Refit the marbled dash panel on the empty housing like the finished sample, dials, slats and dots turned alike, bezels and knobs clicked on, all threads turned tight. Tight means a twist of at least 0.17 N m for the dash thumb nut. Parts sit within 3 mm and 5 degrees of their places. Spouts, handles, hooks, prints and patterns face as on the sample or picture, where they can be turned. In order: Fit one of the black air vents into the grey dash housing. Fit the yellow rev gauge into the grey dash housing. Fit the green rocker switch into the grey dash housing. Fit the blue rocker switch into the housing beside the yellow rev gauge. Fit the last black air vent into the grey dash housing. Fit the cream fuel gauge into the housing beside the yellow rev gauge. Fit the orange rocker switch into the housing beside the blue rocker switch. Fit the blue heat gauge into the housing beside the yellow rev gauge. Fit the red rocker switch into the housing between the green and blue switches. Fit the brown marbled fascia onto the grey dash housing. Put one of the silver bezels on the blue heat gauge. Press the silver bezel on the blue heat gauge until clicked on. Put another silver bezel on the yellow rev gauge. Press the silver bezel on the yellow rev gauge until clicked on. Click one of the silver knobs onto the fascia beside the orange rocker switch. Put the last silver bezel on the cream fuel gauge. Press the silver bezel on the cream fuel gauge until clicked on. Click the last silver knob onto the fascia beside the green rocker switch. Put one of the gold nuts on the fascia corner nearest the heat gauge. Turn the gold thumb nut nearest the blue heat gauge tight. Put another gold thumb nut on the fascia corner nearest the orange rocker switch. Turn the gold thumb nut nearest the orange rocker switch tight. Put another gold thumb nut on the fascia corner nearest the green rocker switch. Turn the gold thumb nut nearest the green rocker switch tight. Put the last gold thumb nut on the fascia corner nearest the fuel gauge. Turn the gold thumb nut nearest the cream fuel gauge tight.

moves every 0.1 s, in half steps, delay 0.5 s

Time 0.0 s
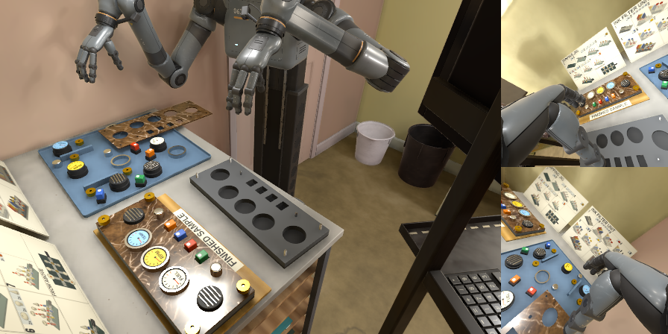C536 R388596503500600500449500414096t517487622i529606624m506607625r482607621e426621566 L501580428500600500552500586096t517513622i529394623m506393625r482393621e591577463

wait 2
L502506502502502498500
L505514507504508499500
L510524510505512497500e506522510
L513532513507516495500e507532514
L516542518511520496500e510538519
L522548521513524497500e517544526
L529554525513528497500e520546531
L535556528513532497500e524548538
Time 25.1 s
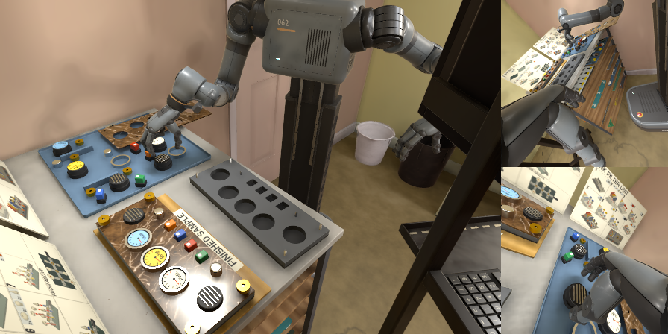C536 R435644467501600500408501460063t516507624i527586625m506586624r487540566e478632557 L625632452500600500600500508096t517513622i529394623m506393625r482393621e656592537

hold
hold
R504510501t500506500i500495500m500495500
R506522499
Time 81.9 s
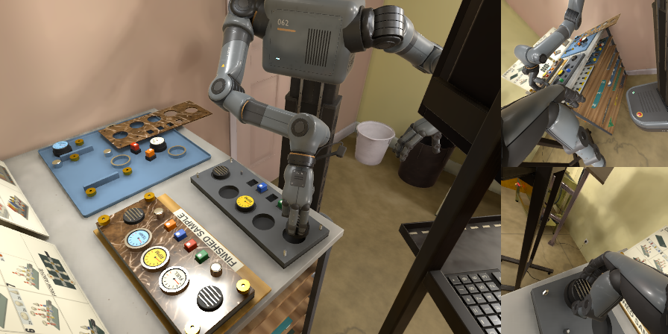C536 R533646393500600500474500403042t517517623i526575625m506576625r486543557e484606489 L625632452500600500600500508096t517513622i529394623m506393625r482393621e656592537

R493510496
R493508496
R491506496
R497506497498500502500
R502510500495500505500
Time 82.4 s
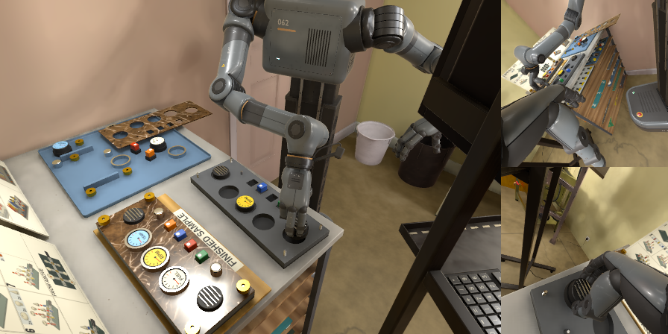C536 R532647392505600505471506404042t517517623i526575625m506576625r486543557e485606489 L625632452500600500600500508096t517513622i529394623m506393625r482393621e656592537

R505518505492500510500
R508522508491500512500
R507516506494500509500t501519497m500491497
R503506503497500503500
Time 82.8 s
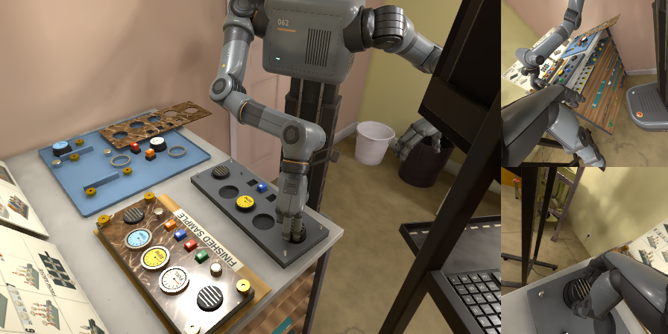C536 R530649391507600506471508405042t517517623i526575625m506576625r486543557e485606489 L625632452500600500600500508096t517513622i529394623m506393625r482393621e656592537

hold
hold
R500502500t501509499i500495499m500495499
R500500500t501500500i500499500m500499500
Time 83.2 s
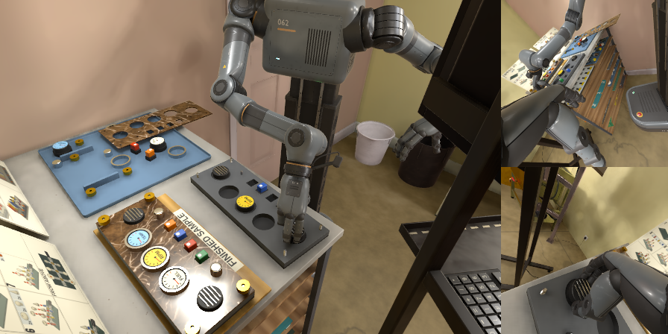C536 R531652392501600501470501404042t517517623i526576625m506576625r486543557e486607490 L625632452500600500600500508096t517513622i529394623m506393625r482393621e656592537

R500498500t500499500i500501500m500501500
Rt500499500i500502500m500502500
R500496502t500498500i500502500m500502500
R500490502t500498500i500503500m500503500
R500480502t500492500i501508500m500508500r500499504
R498470502500502500500r500499505
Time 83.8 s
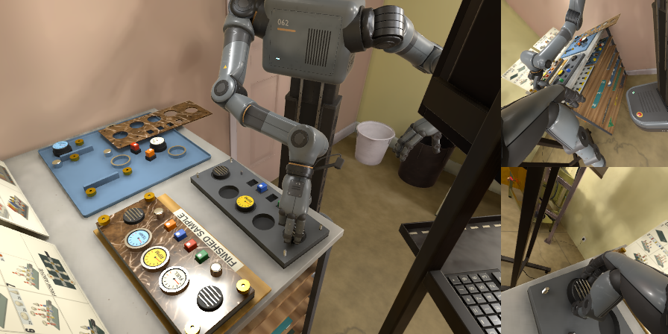C536 R531652392499600500470499404045t517515623i526577625m506577625r486543557e486608490 L625632452500600500600500508096t517513622i529394623m506393625r482393621e656592537

R487462511500506500500t500495500r500499505
R472460523500510500500r500499505
R454470541500518500500r500499504e462512522
R436480557500526500500r500499504e449518534
R422490573500532500500e441522544
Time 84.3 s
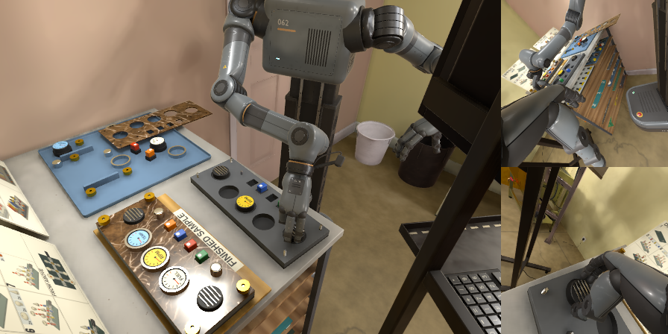C536 R531650392499600500470499404053t517512624i527581625m506582625r486543558e485607490 L625632452500600500600500508096t517513622i529394623m506393625r482393621e656592537

R415498579502536500500e445528555
R410500584502538500500e451530563
R407502586502538500500
R407502586502538500500
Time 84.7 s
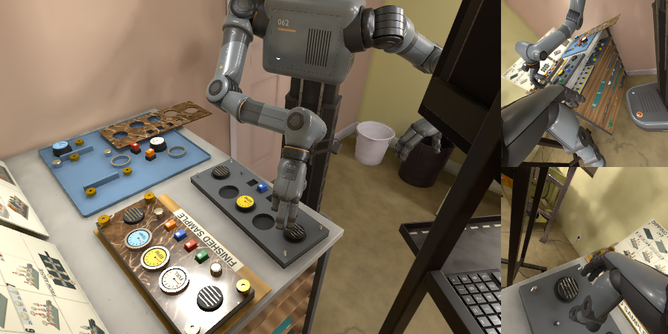C536 R526643397499600499463499407063t517507624i527586625m506586625r487541564e480608492 L625632452500600500600500508096t517513622i529394623m506393625r482393621e656592537

R407502586502538500500
R407500588502540502500e465516574
R407502588502540502500e467510577
R407502586502538500500e472510580
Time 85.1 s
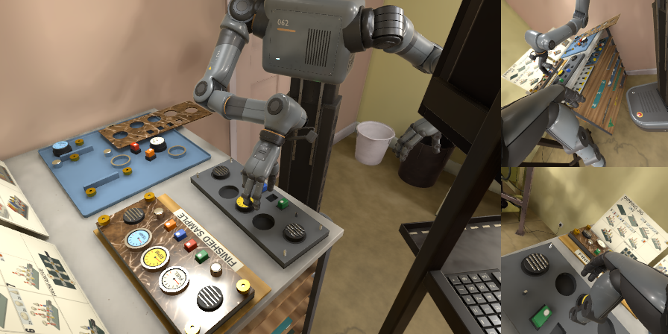C536 R508641413500600499441499419063t517507623i527586625m506586625r487540567e469614504 L625632452500600500600500508096t517513622i529394623m506393625r482393621e656592537

R408502584502538500500e476508579
R417500578500536500500e480504571
R425502571500532500500e485500566
R422502573502532500500e489498569
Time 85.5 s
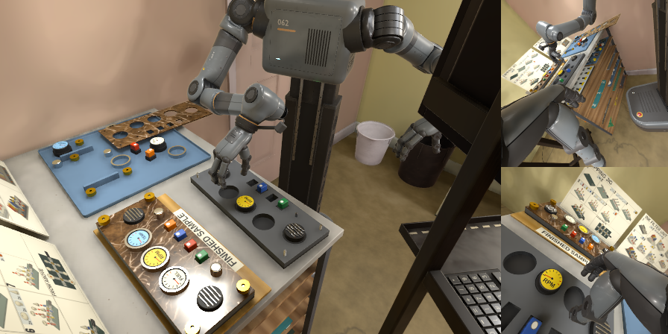C536 R488641432500600499421499439063t517507623i527586625m506586625r487540567e461619520 L625632452500600500600500508096t517513622i529394623m506393625r482393621e656592537

R415500577502534500500e508506574
R412500581502536500500e549530572
R411502585502538502500e561532567
R411504587502538502500e540516560
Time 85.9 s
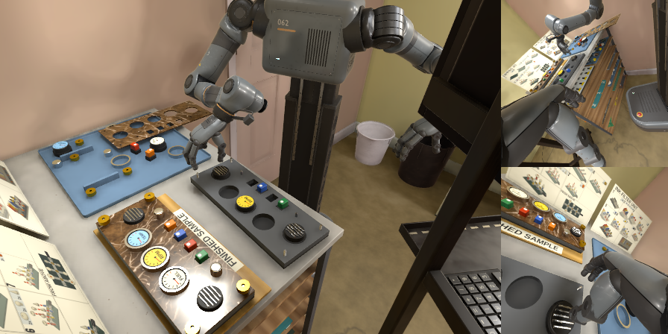C536 R470641450500600499407500463063t517507623i527586625m506586625r487540567e455621537 L625632452500600500600500508096t517513622i529394623m506393625r482393621e656592537

R411502585502538502500e518500555
R415502579502536500500e510494547
R423506571500532500500e507492541
R438514556500524500500
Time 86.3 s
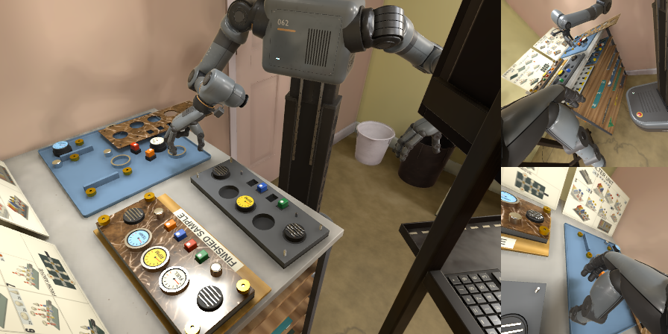C536 R452641466501600499401500487063t517507623i527586625m506586625r487540567e459623553 L625632452500600500600500508096t517513622i529394623m506393625r482393621e656592537

R456522543502518502500
R474526527502512502500
R487524511
R495516503500502500500
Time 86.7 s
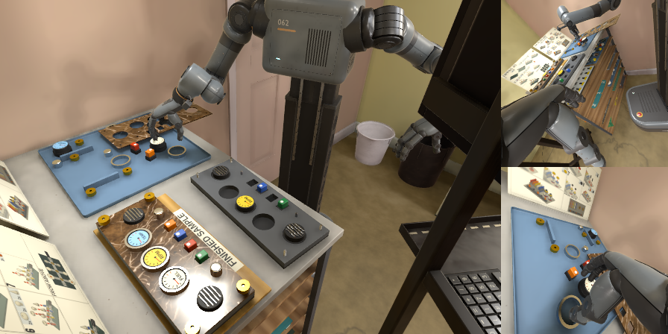C536 R433641484500600500401500515063t517507623i527586625m506586625r487540567e465625565 L625632452500600500600500508096t517513622i529394623m506393625r482393621e656592537

R500508500
R500502500
hold
hold
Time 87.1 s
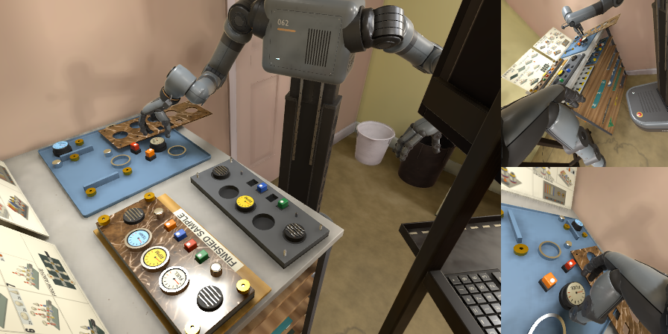C536 R423645494500600500404500529063t517507624i527586625m506586625r487540567e467624571 L625632452500600500600500508096t517513622i529394623m506393625r482393621e656592537

R502510498t500505500i500495500m500495500
R502522498
R502528498t500505500i500495500m500495500
R500528500t500504500i500495500m500495500
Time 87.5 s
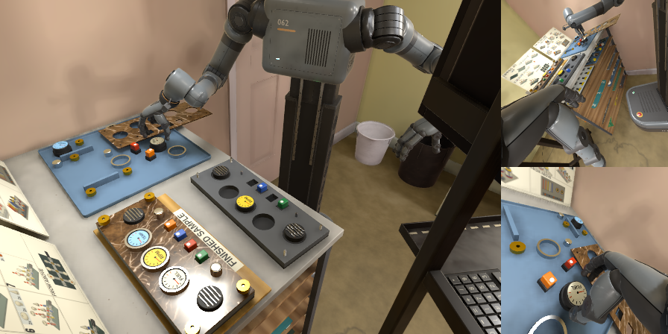C536 R422648494500600500404500530063t517507624i527586625m506586625r487540567e467624572 L625632452500600500600500508096t517513622i529394623m506393625r482393621e656592537

R500518500t500504500i500495500m500495500
Rt500504500i500495500m500495500
Rt500504500i500501500m500495500
Rt500499500i500502500m500495500
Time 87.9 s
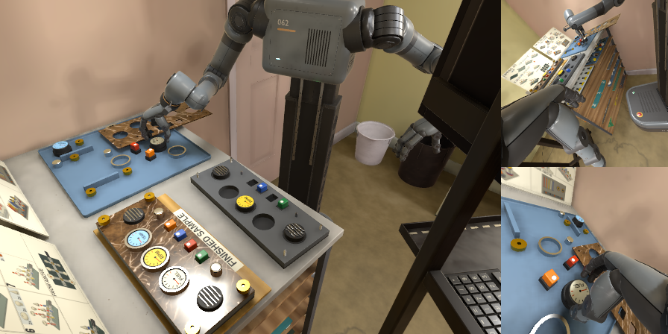C536 R423651494500600500404500530055t517511624i527582625m506582625r487540567e468624572 L625632452500600500600500508096t517513622i529394623m506393625r482393621e656592537

Rt500504500i500497500m500498500
Rt501511498i499493499m500496498r500500498
Rt501519497i499490499m500493498r500500497
Rt501519497m500492498
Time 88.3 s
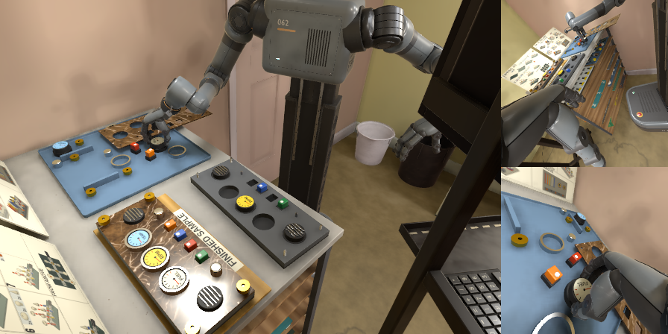C536 R423654494500600500404500530046t517515624i526577625m506577625r487540567e469625572 L625632452500600500600500508096t517513622i529394623m506393625r482393621e656592537

Rt501519497i499490499m500490498r500500497
Rm500490497r500500497
R500496500i499490498
R500490500r500500497
R500476500
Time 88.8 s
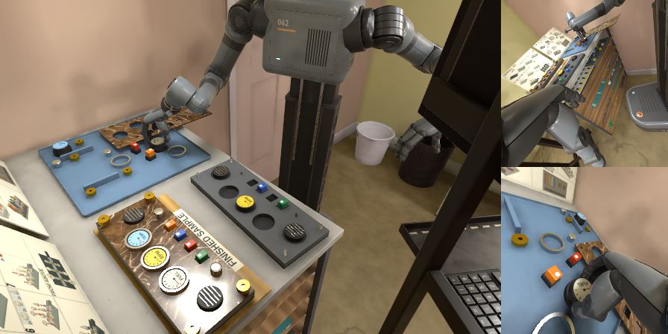C536 R423654494500600500404500530043t517516623i526576625m506576625r487540565e469625572 L625632452500600500600500508096t517513622i529394623m506393625r482393621e656592537

R502464498500498500500e487494495
R510450490500488500500r500501498
R521444478500476500500
R537456461500460500500
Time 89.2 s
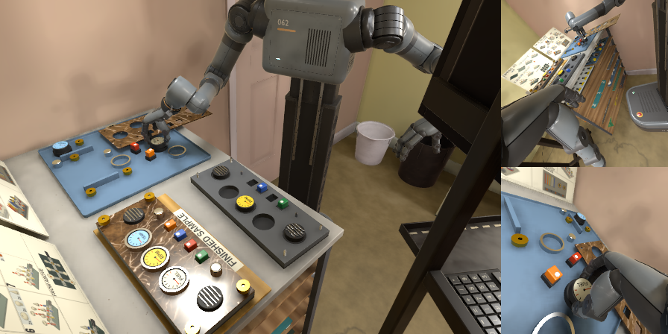C536 R423653494500600500404500530042t516516623i526575625m506575625r487540561e469625572 L625632452500600500600500508096t517513622i529394623m506393625r482393621e656592537

R549474447500446500500t502519497r500501498
R554488442500438500500e476484507
R556496443500436500500e474482507
R556500443500436500500e475482503
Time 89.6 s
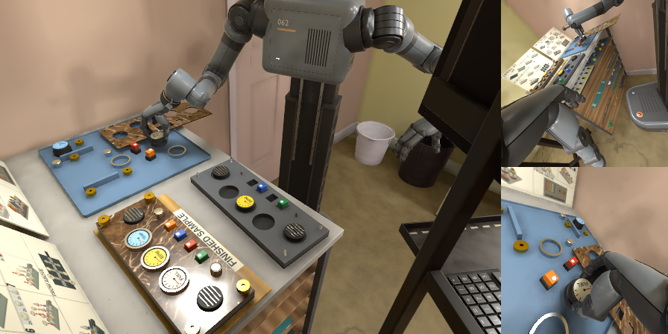C536 R424646493500600500403500526042t516516623i526575625m506575624r487541559e467624572 L625632452500600500600500508096t517513622i529394623m506393625r482393621e656592537

R556500441500436500500e476484497
R556500441498436498500e475486492
R558500441498436498500e474486488
R556498441498438500500
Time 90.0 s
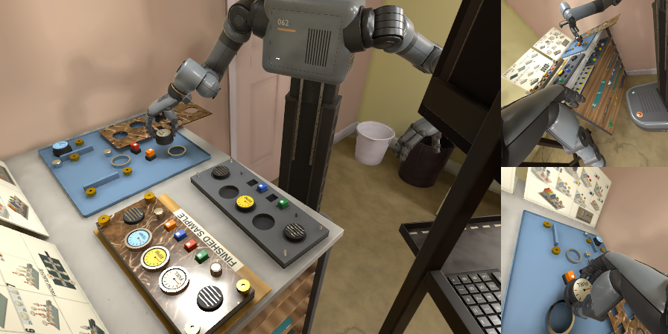C536 R433640483500600500401500490042t516516624i526575625m506575624r487542557e462621571 L625632452500600500600500508096t517513622i529394623m506393625r482393621e656592537

R556500441498438500500
R556500441500436498500
R556500441500436498500
R557500439498436500500
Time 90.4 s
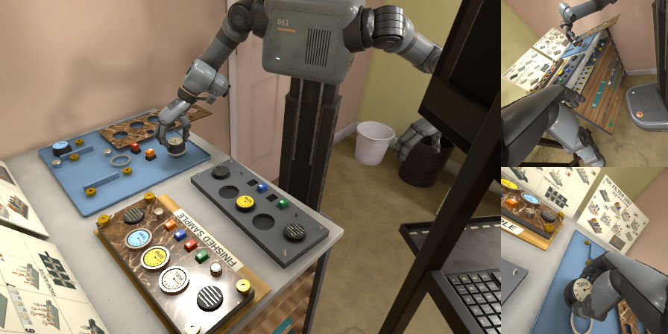C536 R445640471500600501416500445042t516516624i526575625m506575624r486542556e456618571 L625632452500600500600500508096t517513622i529394623m506393625r482393621e656592537

R557500439498436498500
R556498441498436498500
R556498441498438498500
R556500443498440500500
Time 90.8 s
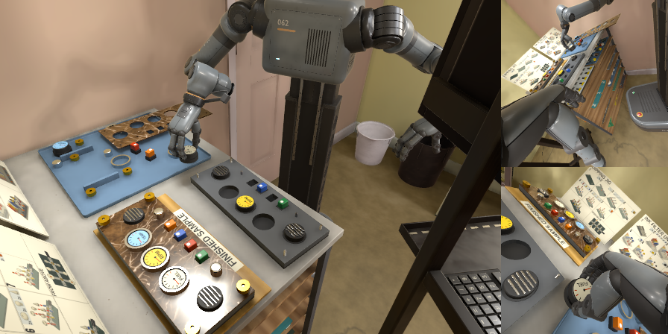C536 R458640458500600501450500413042t516516624i526575625m506575624r486542556e451615565 L625632452500600500600500508096t517513622i529394623m506393625r482393621e656592537

R553498444498442500500t503520497m500491498r500501500
R551498448500444498500
R548498449500446498500
R546500451498446498500
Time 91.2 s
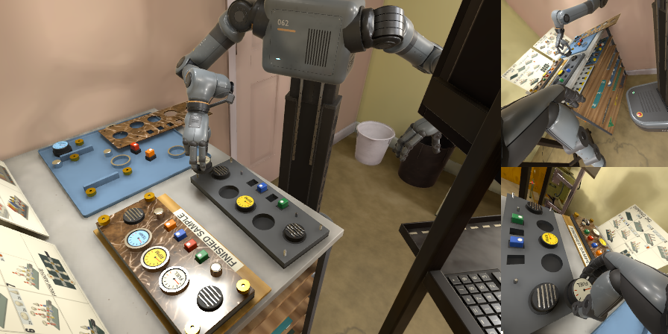C536 R470640446500600501495501400042t516516624i526575625m506575624r486542556e445612554 L625632452500600500600500508096t517513622i529394623m506393625r482393621e656592537

R546498451498448498500
R545498453500452500500
R545498455500452500500
R544498457498452500500
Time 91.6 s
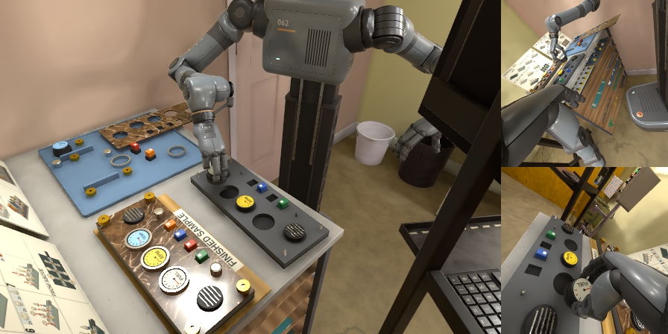C536 R481640434499600501538501407042t517516624i526575625m506575625r486543556e442609539 L625632452500600500600500508096t517513622i529394623m506393625r482393621e656592537

R542498458498454500500
R542500458500454500500
R540500460500456500500
R537500463500458500500
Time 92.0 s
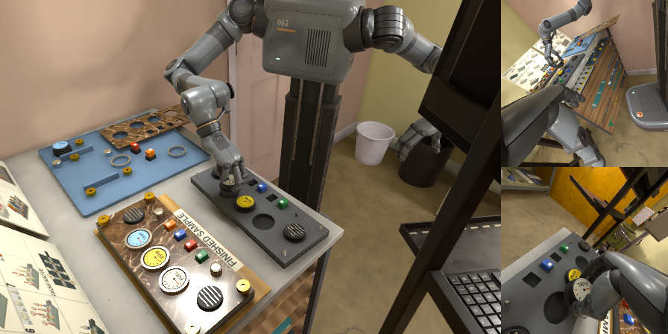C536 R491640424500600501570501429042t517516624i526575625m506575625r486543556e443605522 L625632452500600500600500508096t517513622i529394623m506393625r482393621e656592537

R534504467500462500500
R529506472500468500500
R524510477500474500500
R518514482498480500500
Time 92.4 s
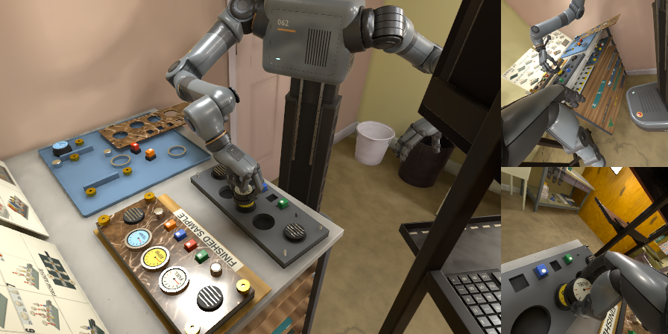C536 R500640414500600500590500457042t517516624i526575625m506575625r486543556e449600506 L625632452500600500600500508096t517513622i529394623m506393625r482393621e656592537

R513516489498486500500
R508516493500492500500
R503514497
R500510498
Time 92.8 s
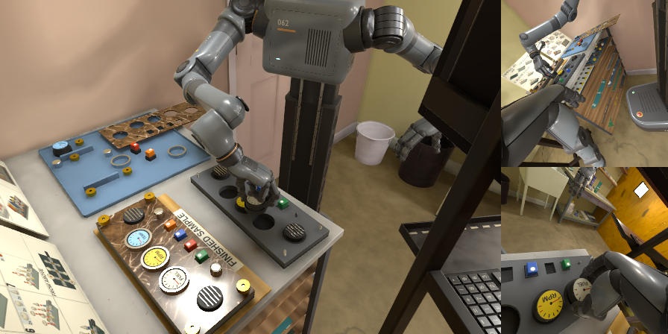C536 R507641407500600501599500484042t517516624i526575625m506575625r486543556e459595492 L625632452500600500600500508096t517513622i529394623m506393625r482393621e656592537

Rt501519496
hold
R500500500
hold
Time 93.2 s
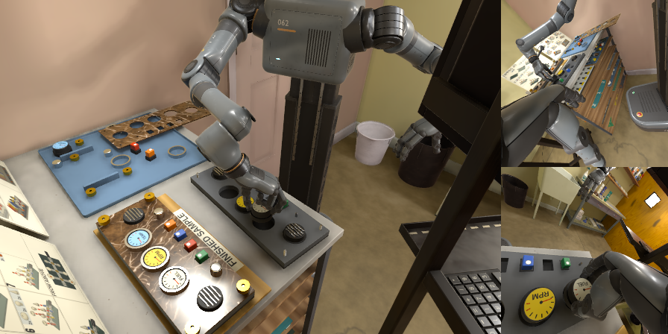C536 R510644404500600500600500496042t517516624i526575625m506575625r486543556e466593487 L625632452500600500600500508096t517513622i529394623m506393625r482393621e656592537

hold
hold
R504504499506500510500
R509508496510502519500
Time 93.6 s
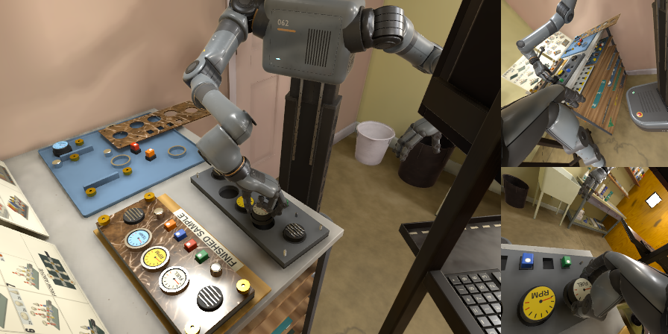C536 R510646403500600500600500496042t517516624i526575625m506575625r486543556e466593486 L625632452500600500600500508096t517513622i529394623m506393625r482393621e656592537

R510510494509502514500
R507510495
R507508495
R507504495
R502506498497500497500
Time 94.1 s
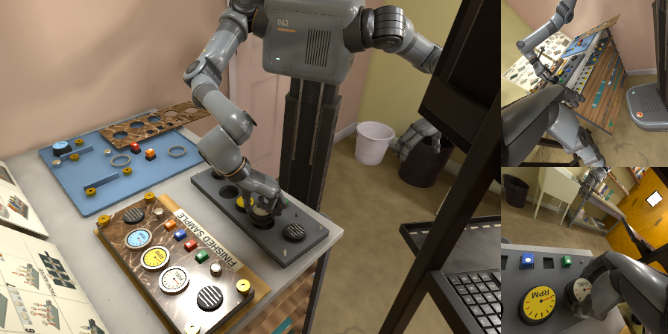C536 R510646403498600502600503496042t517516624i526575625m506575625r486543556e468592486 L625632452500600500600500508096t517513622i529394623m506393625r482393621e656592537

R498510502495500495500
R495518505492500490500
R493522505489500487500
R493516505
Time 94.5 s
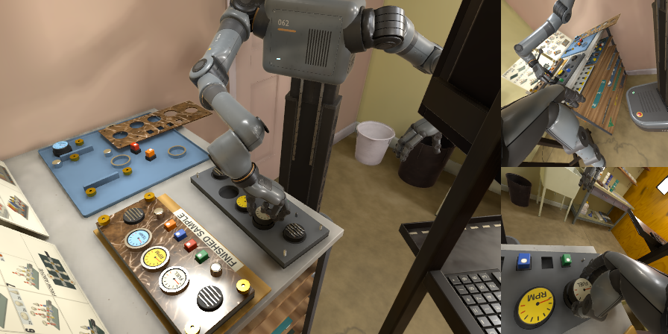C536 R512648402491599506599509495042t517516624i526575625m506575625r486543556e472591482 L625632452500600500600500508096t517513622i529394623m506393625r482393621e656592537

hold
R498502502500500500500
R500502500
Rt501515498i500493499m500493498
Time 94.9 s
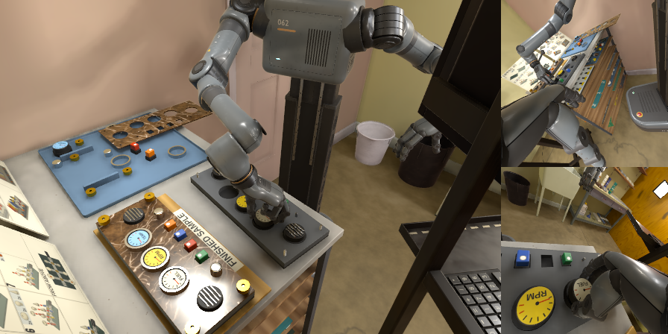C536 R512651402495600503600505495042t517516623i526575624m506575625r486543556e471593484 L625632452500600500600500508096t517513622i529394623m506393625r482393621e656592537

Rt500505500i500498500m500498500
R500500500t500499500i500501500m500501500
R500498500t500499500i500501500m500501500
Rt500499500i500502500m500502500
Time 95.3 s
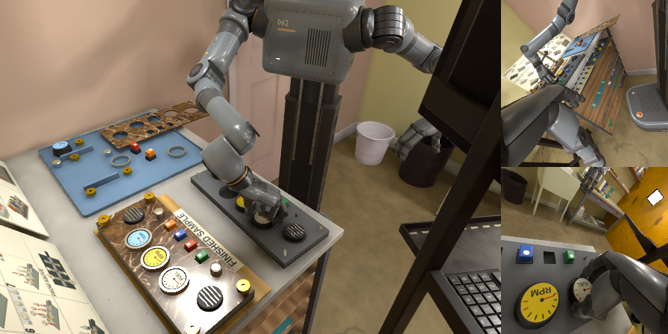C536 R511653403499600499600501495042t517516623i526575624m506575625r486543556e469595486 L625632452500600500600500508096t517513622i529394623m506393625r482393621e656592537

R500496500t500498500i500502500m500502500
R500490500t500495500i501506500m500507500r500499502
R500480500500500498500t500495500i501506500r500499505
R500470500r500499505
R500464500t500499500r500499505
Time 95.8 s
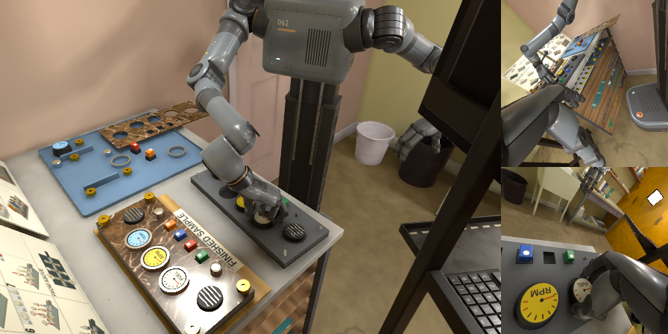C536 R512652403499600499600501495046t516514624i526577625m506576625r486543556e469595486 L625632452500600500600500508096t517513622i529394623m506393625r482393621e656592537

R500466500r500499505
R500480500r500499504
Rr500499503
R500500500
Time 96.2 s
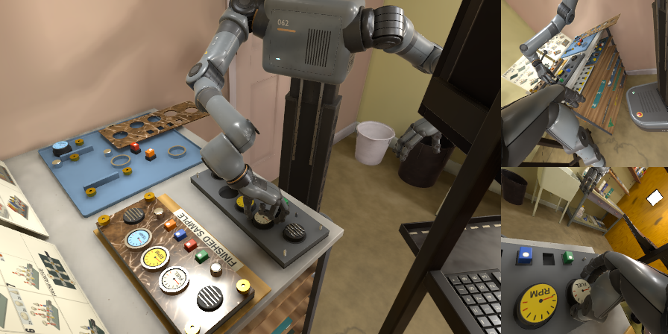C536 R511650403499600500600501495055t516510624i527582625m506582625r487542558e468595486 L625632452500600500600500508096t517513622i529394623m506393625r482393621e656592537

hold
R500498502t501503500i500497500m500497500r500500501
R495492505502502500500t501505500i500495500m500495500
R490486508502506500500m500495500
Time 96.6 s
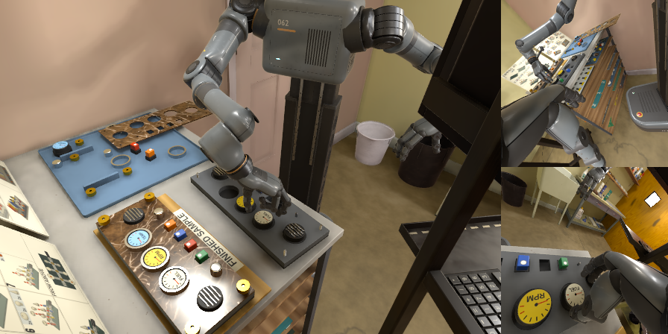C536 R511644403500600499600500495058t516509624i527584625m506584625r487541565e467593486 L625632452500600500600500508096t517513622i529394623m506393625r482393621e656592537

R483488513500512500500t500504500i500495500m500494500
R475492519500520500500t500504500i500495500
R465496527500526500500t500504500
R457498536500530500500t500499500i500500501e444520559
R450500540498536498500t500504499i500498500m500497499r500500499e442520569
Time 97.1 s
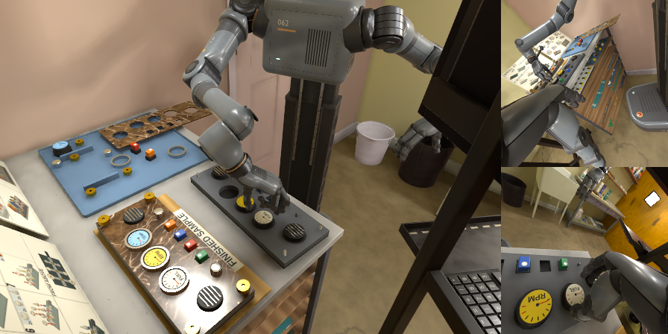C536 R511643403500600500600501494051t517512624i527580625m506580625r487540567e466593487 L625632452500600500600500508096t517513622i529394623m506393625r482393621e656592537

R447500544500538498500t500502500i500499500m500499500r500500499
R443500547500542500500t500505499i500497499m500498499
R438500550500546500500t500501500i500501500m500501500r500500501
R433500555500550500500i500501500r500500501
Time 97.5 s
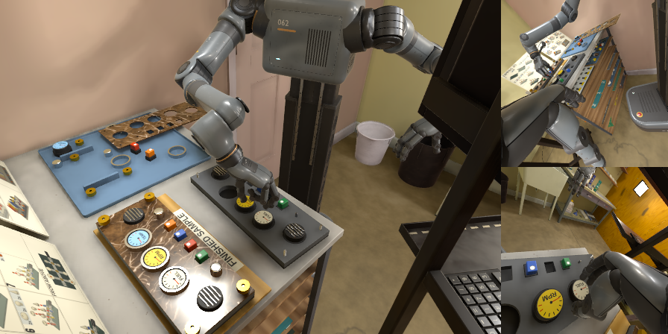C536 R505641408499600500598501478042t517517624i526575625m506575625r487540567e459596493 L625632452500600500600500508096t517513622i529394623m506393625r482393621e656592537

R430500558500552500500
R429500560502552500500
R427500562502554500500
R425502561500556500500
